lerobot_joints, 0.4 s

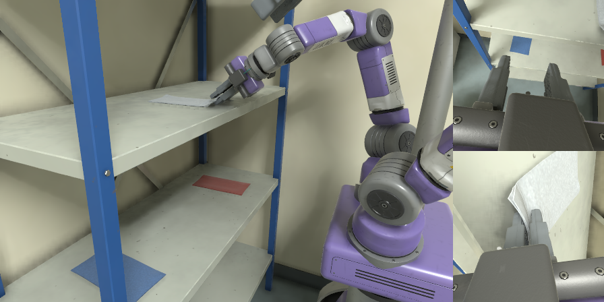R joints -44 22 9 99 -70 58 -6, 478 73 1042, 79 -3 -61, 61 -3 79, 10. L joints -18 -35 -7 85 -24 83 -8, 250 361 1229, 74 -3 -67, -4 -100 0, 45. Torso joints 37. Camera 96 833 1179, 40 -86 -32, -90 -43 2
{"right_j1.pos": -43.7, "right_j2.pos": 22.2, "right_j3.pos": 8.5, "right_j4.pos": 99.2, "right_j5.pos": -69.9, "right_j6.pos": 57.9, "right_j7.pos": -6.3, "right_grip.pos": 10, "left_j1.pos": -18.0, "left_j2.pos": -35.1, "left_j3.pos": -6.9, "left_j4.pos": 84.7, "left_j5.pos": -23.7, "left_j6.pos": 83.0, "left_j7.pos": -7.7, "left_grip.pos": 48, "t1.pos": 36.6}

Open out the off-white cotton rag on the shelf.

{"right_j1.pos": -43.7, "right_j2.pos": 22.1, "right_j3.pos": 8.6, "right_j4.pos": 99.0, "right_j5.pos": -69.7, "right_j6.pos": 58.1, "right_j7.pos": -6.6, "right_grip.pos": 19, "left_j1.pos": -18.0, "left_j2.pos": -35.1, "left_j3.pos": -6.9, "left_j4.pos": 84.7, "left_j5.pos": -23.7, "left_j6.pos": 83.0, "left_j7.pos": -7.7, "left_grip.pos": 48, "t1.pos": 36.6}
